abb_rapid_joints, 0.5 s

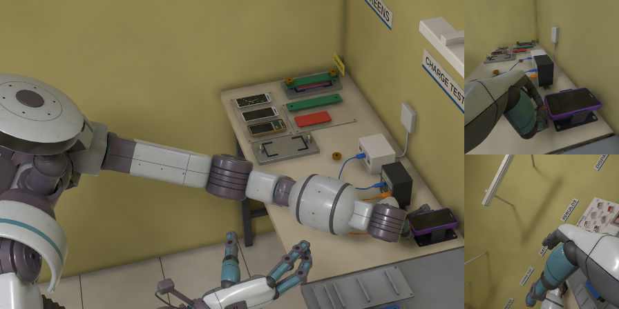R joints 46 56 16 130 -100 40 -90, 637 -288 502, 30 95 8, 95 -31 5, 119, tips 21 -14 152, 30 130 154, 6 130 155. L joints 97 8 -57 46 6 -104 140, 1006 210 37, 45 18 -88, 31 -95 -4, 0, tips 26 -43 134, 27 -68 137, 9 -56 79. Torso joints 390. Base. Camera 668 -1231 1483, -7 78 -63, 100 3 -7
T_ROB_R: MoveAbsJ [45.7,55.7,16.3,129.5,-99.6,39.8,-89.8], vmax, fine, tool0;
T_ROB_R: g_MoveTo 119.0;
T_ROB_R: Set_thumb [21.3,-13.6,151.9];
T_ROB_R: Set_index [29.9,129.6,153.6];
T_ROB_R: Set_middle [5.7,130.2,154.5];
T_ROB_L: MoveAbsJ [96.9,7.9,-56.6,45.7,5.8,-104.0,139.9], vmax, fine, tool0;
T_ROB_L: g_MoveTo 0.0;
T_ROB_L: Set_thumb [25.6,-42.5,133.6];
T_ROB_L: Set_index [27.3,-68.0,136.7];
T_ROB_L: Set_middle [8.7,-55.7,78.8];
Set_torso [390.0];
Set_base [0.0,0.0,0.0];

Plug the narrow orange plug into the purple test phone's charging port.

T_ROB_R: MoveAbsJ [45.6,55.7,16.4,129.5,-99.6,39.8,-89.9], vmax, fine, tool0;
T_ROB_L: MoveAbsJ [96.8,8.0,-56.5,46.0,5.8,-104.2,140.0], vmax, fine, tool0;
T_ROB_L: g_MoveTo 0.1;
T_ROB_L: Set_thumb [28.3,-56.9,126.4];
T_ROB_L: Set_index [30.0,-53.4,127.1];
T_ROB_L: Set_middle [8.7,-56.3,78.4];
Set_base [-0.4,-0.1,0.0];
